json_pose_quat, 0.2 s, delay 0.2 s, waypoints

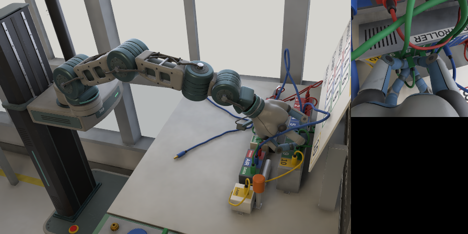R 899 -118 975, 72 18 -67, 49 55 68, 4, tips 0 -14 153, 22 0 158, 0 9 152, -8 0 151. Base. Camera 938 -900 1634, -37 72 -59, 92 38 -12
{"arm": {"position": [0.899, -0.118, 0.975], "rotation": [0.312, 0.397, 0.823, 0.260], "gripper": 0.004, "thumb": [0.000, -0.014, 0.153], "index": [0.022, 0.000, 0.158], "middle": [0.000, 0.009, 0.152], "ring": [-0.008, 0.000, 0.151]}, "base": [0.000, 0.000, 0.000]}

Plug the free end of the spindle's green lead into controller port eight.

{"arm": {"position": [0.898, -0.119, 0.973], "rotation": [0.309, 0.397, 0.824, 0.261], "gripper": 0.000, "thumb": [0.000, 0.006, 0.141], "index": [-0.019, 0.000, 0.129], "middle": [0.000, -0.018, 0.131], "ring": [0.016, 0.000, 0.132]}}
